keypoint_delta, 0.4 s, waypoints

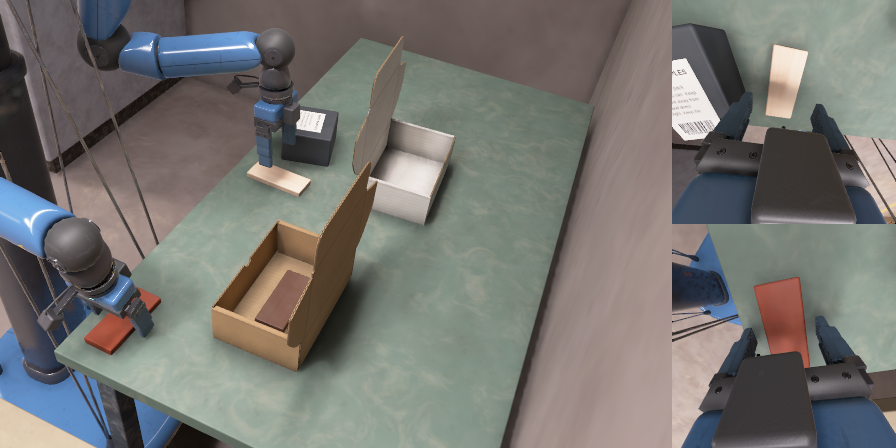R -277 872 690, 11 97 23, 90 0 -43, 85. L -47 805 1100, 5 100 -4, -45 -1 -89, 85. Base. Camera 888, 6 67 74, 100 -9 0

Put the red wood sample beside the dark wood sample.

R499499500537501483465501518 L500500500 B500500500
